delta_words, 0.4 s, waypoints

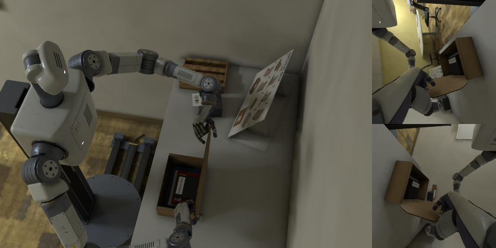R -6 1573 583, 63 60 49, -61 0 79, 26, tips 15 18 124, 16 76 125, 6 43 74, -10 40 66, -22 39 59. L 54 1573 900, 41 60 -68, 86 0 52, 27, tips 15 -18 124, 16 -76 125, 6 -43 74, -10 -40 66, -22 -40 59. Camera 1793, -2 85 52, 100 3 0

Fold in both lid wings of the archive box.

R right 0 close 9t500507500i500494500m500500500r500500500l500500500 L right 0 tipaway 0 close 9t500493500i500507500m500500500r500500500l500500500
